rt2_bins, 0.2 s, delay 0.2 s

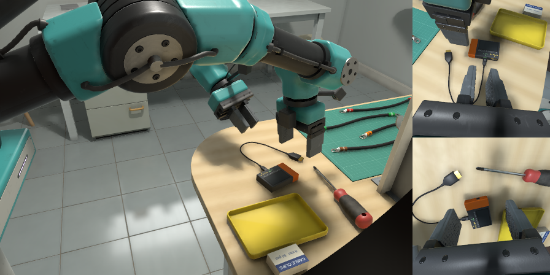R 789 -2 91, 11 -9 -99, 36 -92 12, 74. L 693 88 100, 41 -73 -55, -90 -41 -13, 19. Camera 461 -573 514, 16 82 -55, 98 -19 0

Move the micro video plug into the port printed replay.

0 127 129 122 131 137 128 55 129 124 120 125 135 125 202
